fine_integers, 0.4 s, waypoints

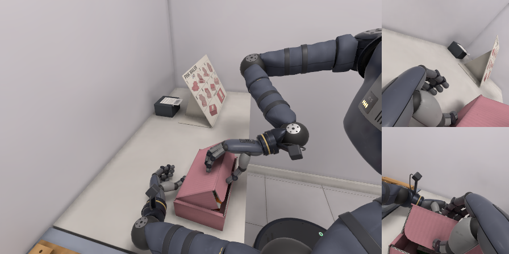R 450 98 135, 44 39 -81, 89 -6 45, 49, tips 15 14 124, 21 78 126, 4 78 125, -13 80 121, -28 81 109. L 598 62 53, -45 -86 -24, -89 47 0, 48, tips 15 -16 124, 21 -78 125, 4 -78 125, -12 -78 121, -28 -81 109. Base. Camera 413 461 543, 25 -79 -56, -96 -28 -4
45038,9825,13521,20412,21199,9561,4888,1513,1441,12413,2105,7810,12564,424,7847,12514,-1251,7961,12102,-2764,8083,10917,59786,6194,5289,9771,-16110,7565,4779,1497,-1559,12387,2133,-7844,12502,355,-7833,12500,-1243,-7847,12149,-2755,-8109,10872,0,0,0

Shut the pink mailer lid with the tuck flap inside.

46110,9720,12921,21179,21591,8912,3409,1413,1841,12513,2101,7751,12564,420,7807,12510,-1262,7854,12181,-2771,8017,10919,59839,6157,5211,9768,-16106,7561,4851,1499,-1492,12392,2131,-7858,12503,358,-7835,12497,-1241,-7862,12152,-2765,-8067,10880,3,1,5
